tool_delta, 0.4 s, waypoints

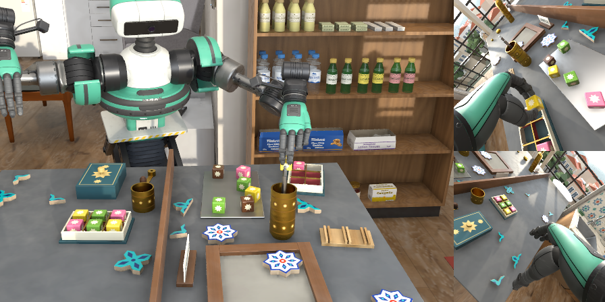R -512 373 1174, 0 100 0, 35 0 -93, 96, tips 15 -12 123, 21 106 124, 4 106 125, -13 107 122, -28 104 102. L 151 511 1169, 0 100 0, 11 0 99, 26, tips 14 -27 124, 24 -68 126, 6 -68 125, -10 -42 56, -22 -42 51. Base. Camera 602, 0 39 92, 100 0 0

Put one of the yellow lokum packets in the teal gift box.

R500500500t500500500 L470501517501499508485t502491498i500505499m500504499r500500500l501500500 B500500500
